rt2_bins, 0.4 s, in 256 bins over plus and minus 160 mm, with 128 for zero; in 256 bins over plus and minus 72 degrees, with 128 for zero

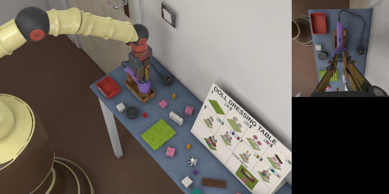R 565 -363 946, 0 -1 -100, 96 -29 0, 18. Base. Camera -242 -983 2392, 42 32 -85, 54 -84 -5

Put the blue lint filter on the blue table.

0 128 128 128 128 128 128 255 128 128 128
